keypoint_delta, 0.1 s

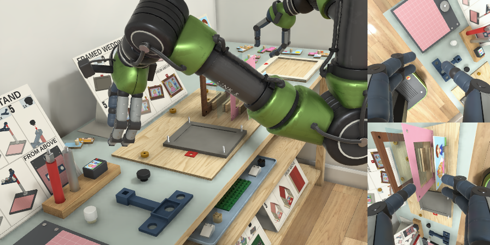R 230 446 1423, -37 90 22, 78 43 -45, 42, tips 0 -30 145, 12 29 147, -12 29 147. L -146 352 718, -34 94 6, -30 -17 94, 42, tips 0 30 146, 12 -29 147, -12 -29 147. Base. Camera 684, -3 44 90, 100 8 0

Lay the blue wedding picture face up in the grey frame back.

R501527500495497502502501498t500500500i500500500m500500500 L501527500497498504500500496t500501500i500499500m500499500 B500500500
